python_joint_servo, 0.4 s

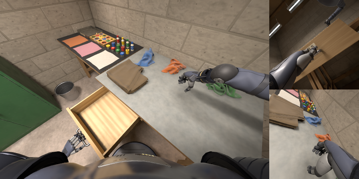R joints 95 79 -101 126 61 -56 46, 478 -302 938, 0 0 -100, 98 17 0, 50, tips 15 14 124, 21 79 125, 4 79 126, -12 80 122, -27 82 109. L joints -29 21 22 57 140 -93 -136, 225 345 647, 64 -58 -50, -37 33 -87, 0, tips 64 -95 80, 23 -82 106, 5 -84 111, -13 -80 107, -30 -98 105. Torso joints 662. Base. Head 0 53. Camera 125 -2 1365, 61 0 -80, 0 -100 0
right.servo_j([1.660, 1.380, -1.771, 2.198, 1.065, -0.977, 0.805])
right.gripper.move(0.050)
right.move_thumb(0.015, 0.014, 0.124)
right.move_index(0.021, 0.079, 0.125)
right.move_middle(0.004, 0.079, 0.126)
right.move_ring(-0.012, 0.080, 0.122)
right.move_little(-0.027, 0.082, 0.109)
left.servo_j([-0.511, 0.366, 0.388, 1.000, 2.449, -1.628, -2.373])
left.gripper.move(0.000)
left.move_thumb(0.064, -0.095, 0.080)
left.move_index(0.023, -0.082, 0.106)
left.move_middle(0.005, -0.084, 0.111)
left.move_ring(-0.013, -0.080, 0.107)
left.move_little(-0.030, -0.098, 0.105)
torso.move(0.662)
base.move(0.000, 0.000, 0.000)
head.move(0.000, 0.919)

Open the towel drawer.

right.servo_j([1.661, 1.377, -1.770, 2.201, 1.063, -0.982, 0.810])
right.move_index(0.021, 0.080, 0.125)
left.servo_j([-0.506, 0.379, 0.396, 0.944, 2.459, -1.678, -2.381])
left.move_index(0.023, -0.080, 0.105)
left.move_ring(-0.013, -0.079, 0.106)
left.move_little(-0.037, -0.093, 0.107)
head.move(-0.001, 0.919)
